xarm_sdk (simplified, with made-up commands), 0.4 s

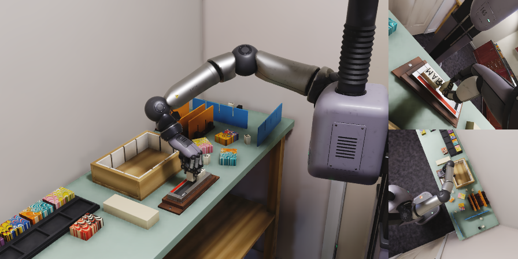R 440 -6 65, 0 0 -100, -97 25 0, 10, tips 13 24 104, 13 53 105, 5 38 53, -9 36 47. Base. Camera 86 1042 734, 28 -85 -44, -95 -31 -1
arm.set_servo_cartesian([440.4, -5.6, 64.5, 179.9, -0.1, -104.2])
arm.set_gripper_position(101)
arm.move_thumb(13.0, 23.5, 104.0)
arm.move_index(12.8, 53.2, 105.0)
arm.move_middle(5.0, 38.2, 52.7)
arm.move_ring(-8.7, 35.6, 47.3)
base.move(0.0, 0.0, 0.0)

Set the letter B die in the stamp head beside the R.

arm.set_servo_cartesian([439.5, -8.0, 58.8, 179.2, -0.3, -104.8])
arm.set_gripper_position(0)
arm.move_thumb(13.9, 33.9, 101.1)
arm.move_index(14.6, 43.6, 102.3)
arm.move_ring(-8.7, 35.2, 48.0)
